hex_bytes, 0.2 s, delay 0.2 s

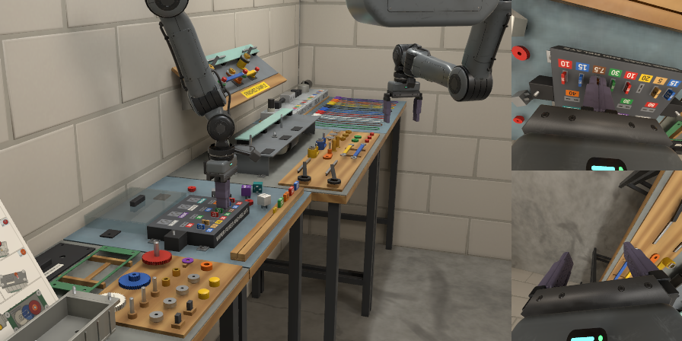R 486 435 2040, 0 100 0, -98 0 -21, 94. L -87 556 1546, 1 100 0, -33 0 -94, 4. Base. Camera 610, 0 29 96, 100 0 0

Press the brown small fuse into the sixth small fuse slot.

800800800800800800000800800887800800800FFF800800800
